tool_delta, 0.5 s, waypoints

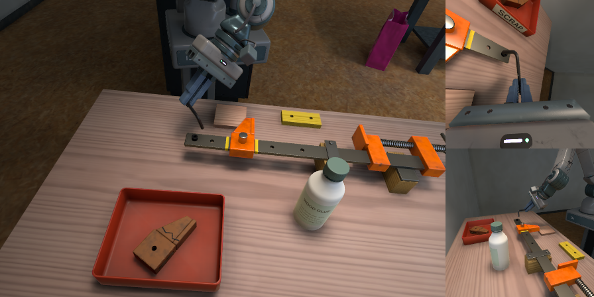R -55 368 466, -58 71 -40, -70 -69 -21, 5. Camera 475, 4 74 67, 100 -5 0

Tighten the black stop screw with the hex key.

R502509515470504475495
